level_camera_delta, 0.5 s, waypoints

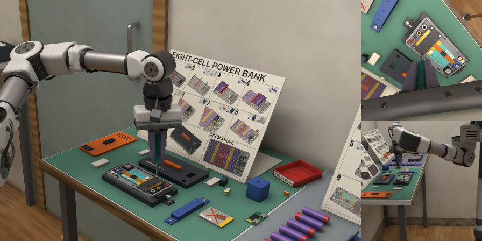R -43 515 1039, 0 100 0, -97 0 -22, 14. Base. Camera 1466, 1 38 92, 100 -3 0

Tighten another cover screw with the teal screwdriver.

R499501501500638500486 B500500500
